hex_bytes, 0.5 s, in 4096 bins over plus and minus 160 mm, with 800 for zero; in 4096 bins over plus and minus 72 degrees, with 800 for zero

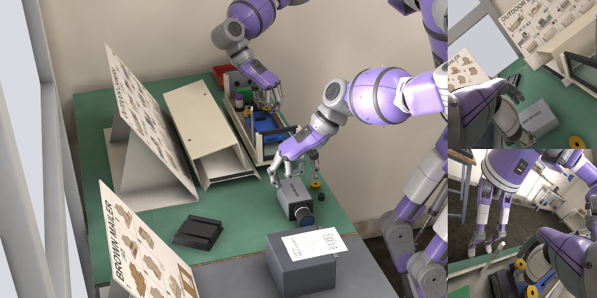R 58 921 1672, 0 100 0, 81 0 -59, 22, tips 15 27 124, 24 64 125, 6 64 125, -10 40 66. L 105 917 1324, 0 100 0, 97 0 23, 70, tips 15 -4 125, 24 -89 126, 7 -90 125, -10 -41 66. Base. Camera 959, -3 53 85, 100 6 0

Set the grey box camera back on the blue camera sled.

8007FF80A804809B3BF3880B8747E77F67DD7F78017DB7EE80080A7EE800800800800800800442800800800800800800800800800800800800800800800
